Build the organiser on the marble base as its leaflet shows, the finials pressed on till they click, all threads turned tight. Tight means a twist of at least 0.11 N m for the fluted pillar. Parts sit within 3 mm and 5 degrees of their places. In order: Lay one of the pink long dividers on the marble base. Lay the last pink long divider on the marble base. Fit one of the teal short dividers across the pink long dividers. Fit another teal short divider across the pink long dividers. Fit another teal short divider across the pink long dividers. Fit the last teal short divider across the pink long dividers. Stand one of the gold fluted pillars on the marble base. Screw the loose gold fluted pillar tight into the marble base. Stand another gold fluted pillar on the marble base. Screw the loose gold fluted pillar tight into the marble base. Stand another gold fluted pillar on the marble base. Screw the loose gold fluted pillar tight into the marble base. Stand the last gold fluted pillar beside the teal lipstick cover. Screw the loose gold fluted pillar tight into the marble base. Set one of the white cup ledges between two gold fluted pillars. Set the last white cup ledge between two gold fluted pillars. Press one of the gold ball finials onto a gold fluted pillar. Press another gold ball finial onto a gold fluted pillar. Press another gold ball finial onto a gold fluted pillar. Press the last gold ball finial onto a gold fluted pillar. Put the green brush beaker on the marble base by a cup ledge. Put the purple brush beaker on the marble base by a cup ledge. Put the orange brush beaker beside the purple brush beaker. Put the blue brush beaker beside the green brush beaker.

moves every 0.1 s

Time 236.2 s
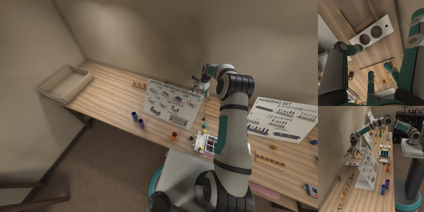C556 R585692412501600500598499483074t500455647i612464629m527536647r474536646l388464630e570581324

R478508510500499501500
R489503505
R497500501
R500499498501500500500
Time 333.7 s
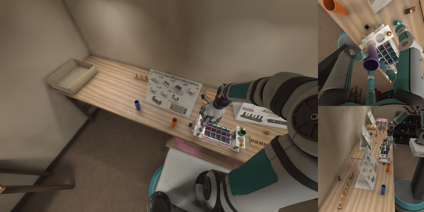C556 R579663337500600500593500463034t500475646i589471645m515521646r485520646l411471645e562531265

hold
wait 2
R500504500499500500500
R500509501
R500514500499500500500
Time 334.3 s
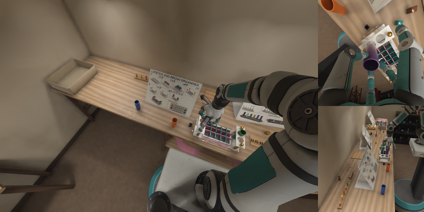C556 R579666337500600499593500463034t500475646i589471645m515521646r485520646l411471645e562531267

R501517499
R501519499
R501519499
R500519498
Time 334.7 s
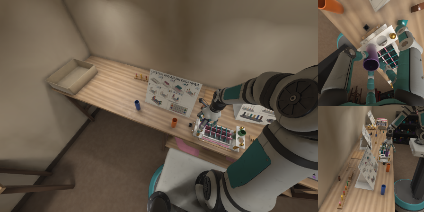C556 R579674338500600498593499463034t500475646i589471645m515521646r485520646l411471645e564534274

R500519498
R500519499
R501519499
R501519499
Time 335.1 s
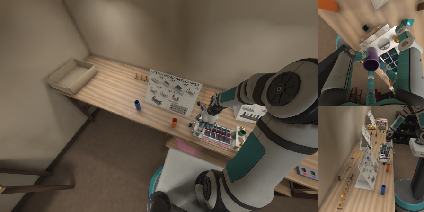C556 R579683337500600498593499463034t500475646i589471645m515521646r485520646l411471645e565537281

R501519498
R500519498
R500517498
R501510499
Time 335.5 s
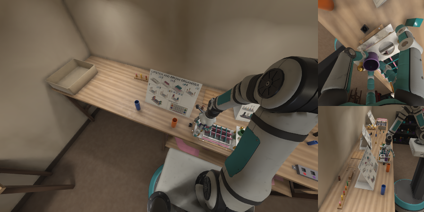C556 R579691337500600498593499463034t500475646i589471645m515521646r485520646l411471645e567540288

R501503499
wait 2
Rt500507497m497495498r504495497
R501499499t500499500m500499500r500499500
Rm500501500r500501500
Rm500501500r500501500
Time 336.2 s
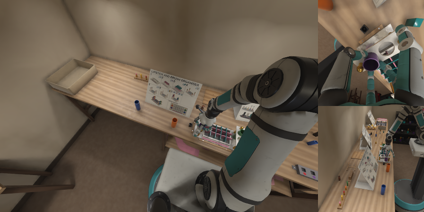C556 R579691337500600498593499463037t500473646i589471645m516522647r484521647l411471645e567541288

Rt500500499m501501500r500501500
Rt500499500m501501500r499501500
Rt500495500i502499499m503504500r497504500l498499499
Rt500490500i511496494m505507500r495507500l488496493
Rt500491500i516495491r495507500l484495491
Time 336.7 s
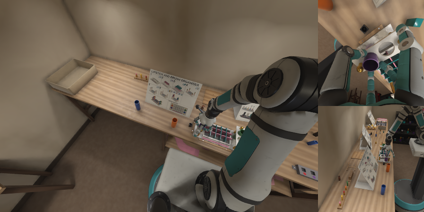C556 R579691337500600498593499463047t500468646i592470643m519526647r481525647l408470643e567541288

R500497499i515495490l484495490
R500488498i512496491l488496491
R500479498500499500500i509497493
R501476498i506498495l496499496
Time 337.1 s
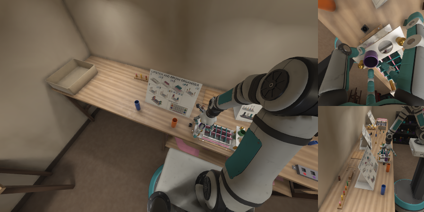C556 R579687337500600498593499464057t500463646i610464632m521529647r478530647l390464632e566538284

R501479499l497499497
R501488499l497499497
hold
R501499499
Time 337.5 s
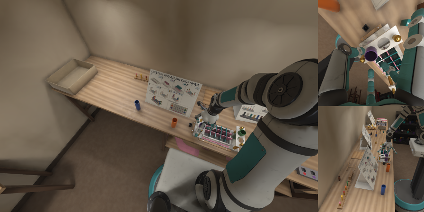C556 R579681337500600498593499464057t500463646i612464630m521529647r478530647l389464631e565536280

hold
R499498499t500499500m501501500r500501500
R491495501
R480492504
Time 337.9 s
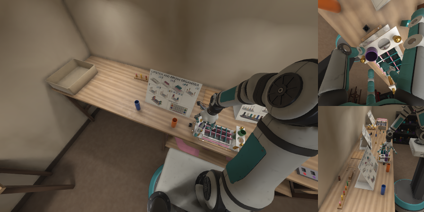C556 R577681338500600498593499464059t500462646i612464630m522530647r478530647l389464631e564536280

R466486507
R455482509
R448479511501500501500
R445478512
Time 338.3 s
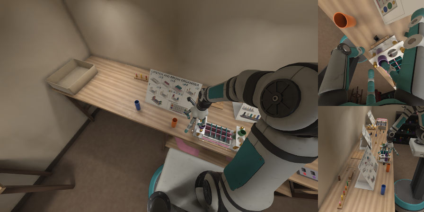C556 R560674342500600499593499464059t500462646i612464630m522530647r478531647l389464631e558534276

R445478513501500501500
R447482512
R456492510
R468502507
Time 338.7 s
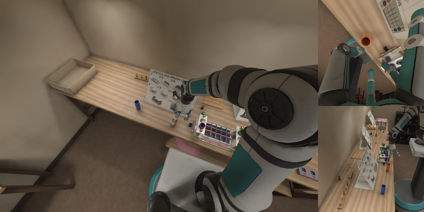C556 R539667347500600500593500464059t500462646i612463630m522530647r478531647l389464631e551534275

R483508504
R494511500
R499508499501500500500
hold
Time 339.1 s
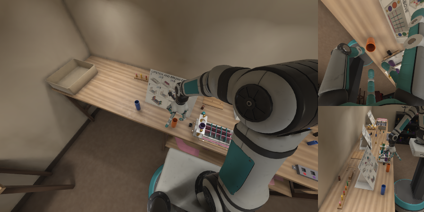C556 R532671348500600500593500464059t500462646i612463630m522530647r478531647l389464631e549536279

hold
hold
hold
R500510499
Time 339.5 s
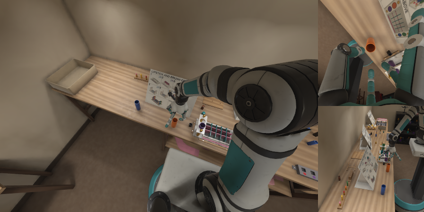C556 R532671349500600500593500464059t500462646i612463630m522530647r478531647l389464631e549536279

R499522500
R498533501500500501500
R499537501
R500534500
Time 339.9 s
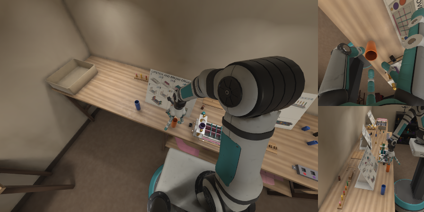C556 R532686349500600499593500464059t500462646i612463630m522530647r478531647l389464631e547541289

R500527499
R500520498
R500515498
R501508499
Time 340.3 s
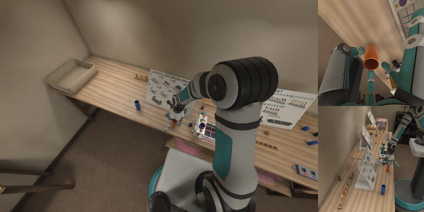C556 R531695349499600500593500464059t500462646i612463630m522530647r478531647l389464631e545546296

hold
hold
hold
Rt500503500m498497500r502497500
Rt500504500m497496500r503496500
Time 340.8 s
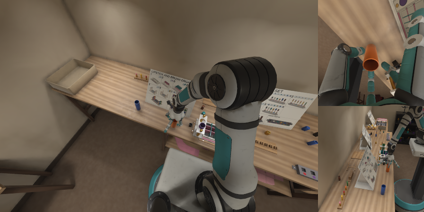C556 R532695349499600500593501464056t500463646i612463630m521529647r479529647l389464631e545546296

Rt500504500m497496500r503496500
Rt500504500m497496500r503496500
Rt500504500m497496500r503496500
Rt500504500m497496500r503496500
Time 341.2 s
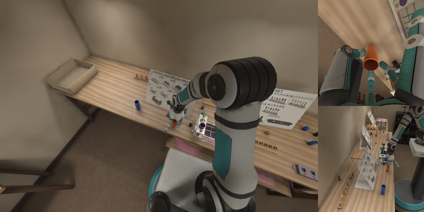C556 R532695349499600500593501464045t500469646i612463630m518524647r482524647l389464631e545546296

Rt500504501m497496500r503496500
Rt500504501m497496500r503496500
Rt500505500m497496500r503495500
Rt500506500m497496500r503495500
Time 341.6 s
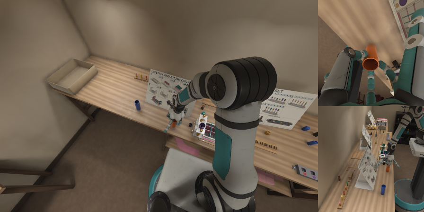C556 R532695349499600500593501464036t500473647i612463630m515521647r485521647l389464631e545546296

Rt500504498m498497498r502497498l499500499
Rt500509496i497501503m495494496r505494496l501500501
Rt500514492i494502505m492490493r508490493l504501504
Rt500515493i494502505m492490494r508489494l506502505
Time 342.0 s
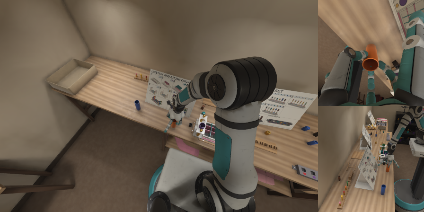C556 R532695349499600500593501464034t500474647i608465633m514520646r486520647l391465633e545546296

R500494499t500514493i494502505l507502506
R500485499i494502505l506502505
R502472498i494502505l506502504
R506461498i494502504l504501503
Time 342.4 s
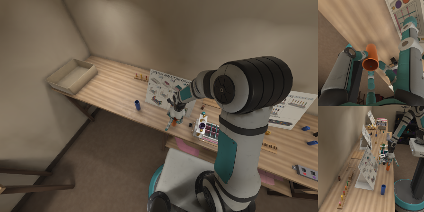C556 R532687349499600500593501464034t500474646i602467639m514520646r486520647l399467639e546543291

R515454499
R527451499l503501502
R538454498i496501502r508489494l501501501
R547460498i495502503
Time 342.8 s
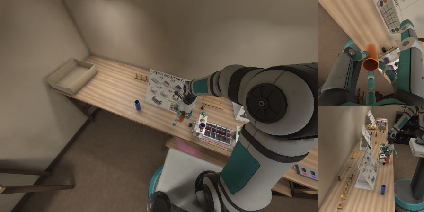C556 R545667349499600500593501464034t500474646i597469642m514520646r486520647l401468641e553534277

R554468499
R558477499i496501502
R560485499499501499500
R560490499
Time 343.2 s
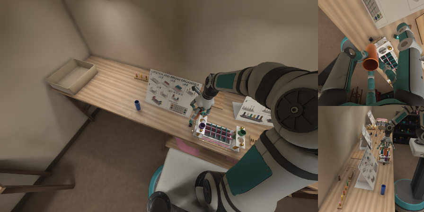C556 R569658349499600500593501463034t500474646i592470644m514520646r486520647l400468640e559532270

R552497498i498501501
R540505498
R525512499
R511515499i498501501
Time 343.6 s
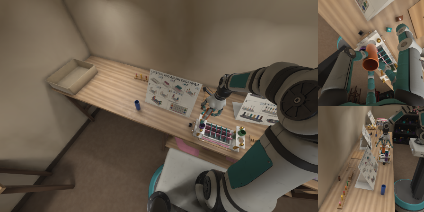C556 R584661349499600499593501463034t500474646i591471645m514520646r486520647l401468640e564533272

R503511499
R500505498
hold
R500499499501500500500
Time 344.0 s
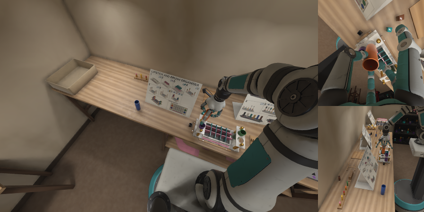C556 R584663348500600499593500463034t500474646i589471645m514520646r486520647l401468640e565534274

R501499499
hold
hold
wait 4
R501503499500500501500
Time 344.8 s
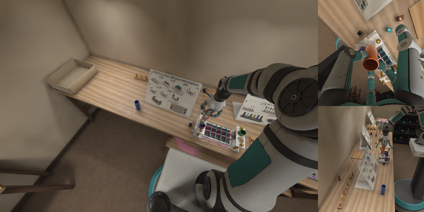C556 R584663349499600500593501463034t500474646i589471645m514520646r486520647l401468640e565534274

R501508499499500501500
R501513499
R500517499
R500519498
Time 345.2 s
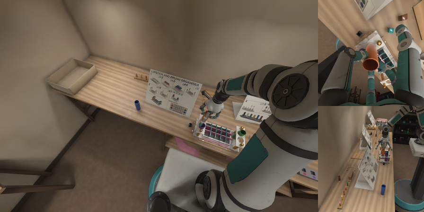C556 R584670349499600499593501463034t500474646i589471645m514520646r486520647l401468640e566536278

R500519498
R501519499
R501519498
R501518498
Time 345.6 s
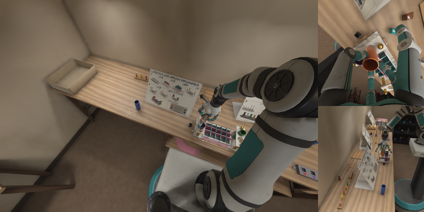C556 R584679348499600499593501463034t500474646i589471645m514520646r486520647l401468640e567538284

R500519498
R500519499
R500519499
R501519499
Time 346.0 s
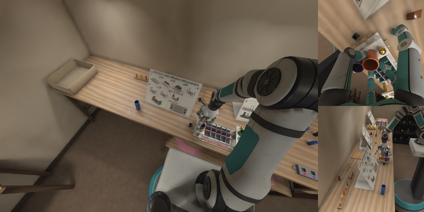C556 R584688349499600499593501463034t500474646i589471645m514520646r486520647l401468640e569542290

R501517499
R501510499
R500503498
hold
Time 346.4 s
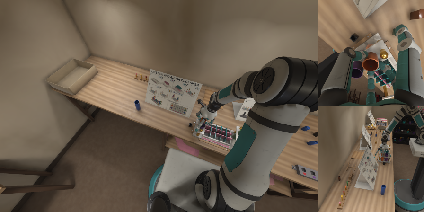C556 R584691349499600499593501463034t500475646i589471645m514520646r486520647l401468640e570544294

hold
Rt500510496m495493496r506491495
R500499499t500503499m498497499r502497499
Rt500499500m500501500r500501500
R501499498
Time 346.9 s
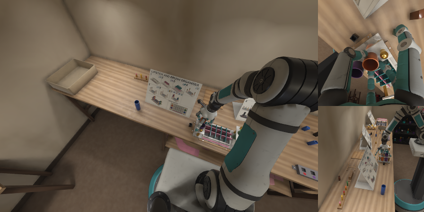C556 R584691349499600499593501463036t500473647i589471645m515521647r485521647l401468640e570544294

R501499498m500501500r500501500
Rt500499500m501501500r499501500
Rt500497500m502502500r498502500
Rt500493499i508497496m504506499r495506499l496498497
Rt500491500i513496492m506508500r494508500l494498496
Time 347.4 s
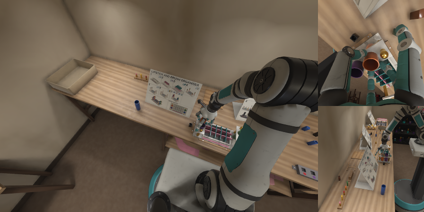C556 R584691348499600499593501463041t500471647i590471645m516523647r484523647l400468640e570544293

R500497499t500494500i516495489r495506500
R500489499i515495489l496499496
R501479499l491497492
R501476498i507498495l490497492
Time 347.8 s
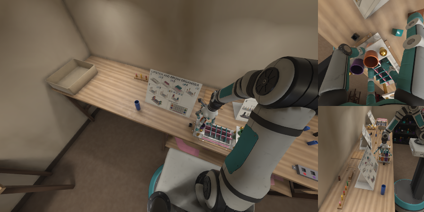C556 R584687348499600499593501463057t500463647i609465632m522530647r478530647l396466637e569542290

R501479499i503499497l491497492
R501487499
Ri502499498
hold
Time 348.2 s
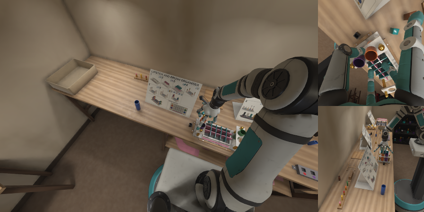C556 R584681348499600499593501463058t500463647i610465632m522530647r478530647l388464630e568540286

R500500499
Ri501499499
hold
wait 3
R496490499t500499500r500501500
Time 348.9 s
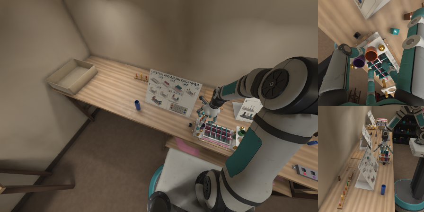C556 R584681348499600499593501463058t500463647i613463629m522530647r478530647l387464629e568540287

R489480500
R475476501t500499500
R461478503
R449484506
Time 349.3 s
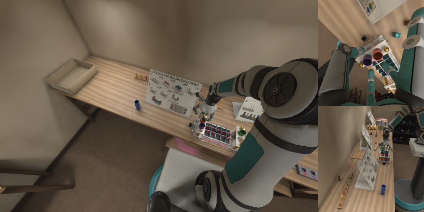C556 R573673350499600499593501463059t500462647i613463629m522530647r478531647l387464629e563536281

R441491509
R438494511
R437495513
R437495515
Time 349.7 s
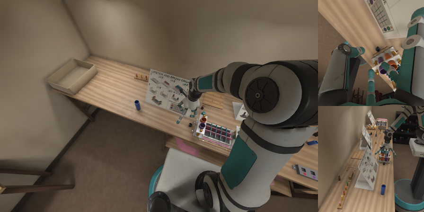C556 R551670354500600499593500463059t500462647i613463629m522530647r478531647l387464629e554536281

R437495517
R438495519
R439495520
R439495521501500500500
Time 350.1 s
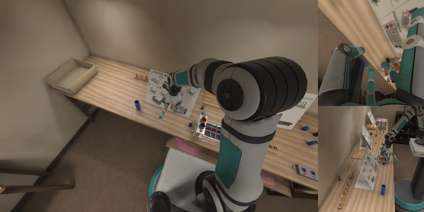C556 R520668363500600499593500463059t500462647i613463629m522530647r478531647l387464629e544541287

R439495522
R440495522
R440495523
R440494524
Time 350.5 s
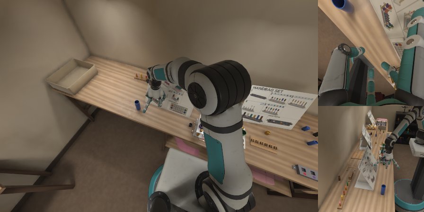C556 R494666373500600499593499463059t500462647i613463629m522530647r478531647l387464629e532549295

R441494525
R442496525
R443498525
R452504521
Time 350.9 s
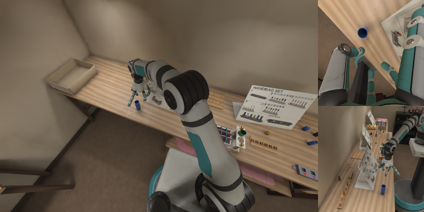C556 R468664384500600499593499463059t500462647i613463629m522530647r478531647l387464629e519564304

R464511516
R480514509
R493514503
R499508499
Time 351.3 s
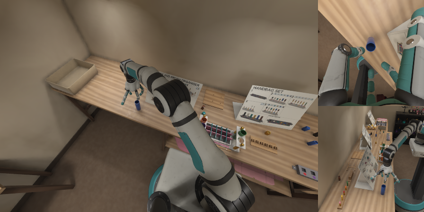C556 R458670389500600499593499463059t500462647i613463629m522530647r478531647l387464629e513576309

hold
hold
R501499499
hold
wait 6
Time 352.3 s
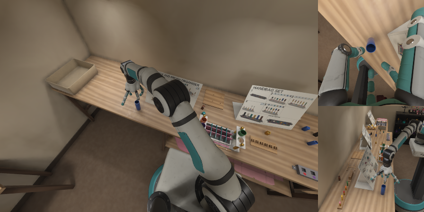C556 R457671389500600500593500463059t500462647i613463629m522530647r478531647l387464629e513576309

R501509498
R500521499
R500533499
R500537500501500500500
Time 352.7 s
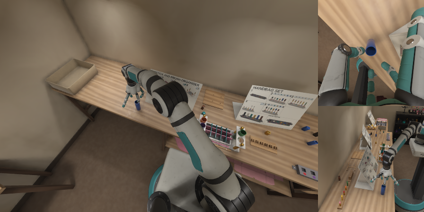C556 R457680389500600499593500463059t500462647i613463629m522530647r478531647l387464629e512580311

R500534499
R500526499
R500520499
R501515499
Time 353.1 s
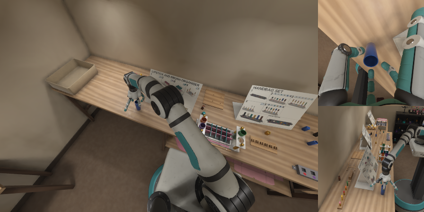C556 R457693389500600500593500463059t500462647i613463629m522530647r478531647l387464629e510586313

R501508498
R501502498
hold
hold
Rt500503500m498497500r502496500
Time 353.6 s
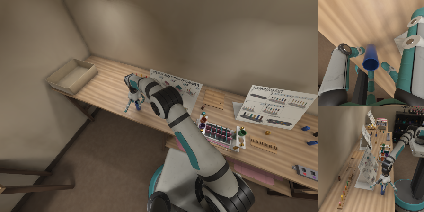C556 R457695389500600500593500463059t500462647i613463629m522530647r478531647l387464629e510588313

Rt500505500m497496500r503495500
Rt500505500m497496500
Rt500505500m497496500r503495500
Rt500505500m497496500r503495500
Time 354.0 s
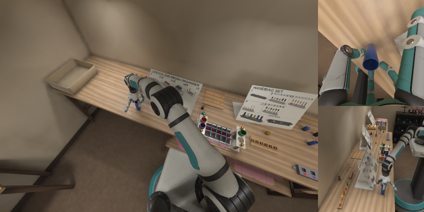C556 R457695389500600500593500463048t500468647i613463629m519526647r481526647l387464629e510588313

Rt500505500m497496500r503495500
Rt500505500m497496500r504495500
Rt500505500m497496500r504495500
Rt500503500m497495500r504495500
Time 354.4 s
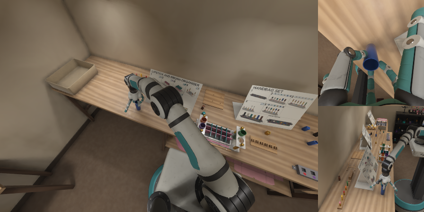C556 R457695389500600500593500463037t500473647i613463629m516522647r484521647l387464629e510588313

Rt500503499m498498499r502497498
Rt500508496i498501502m496494497r505494496l503501503
Rt500514493i495502505m493491494r507490493l506502505
R501493499t500515492i493503506m492490493r508489493l506502505
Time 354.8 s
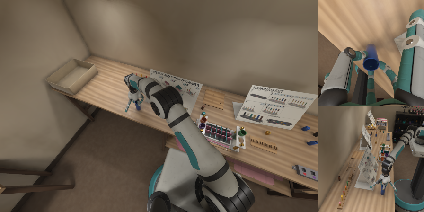C556 R457695389500600500593500463034t500474647i610464632m515520647r485520647l391465633e510588313

R501482499i493502506l506502505
R503468497t500514493i494502505m493490494l506502505
R509457494i494502505l506502505
R520451490m493490495l506502504
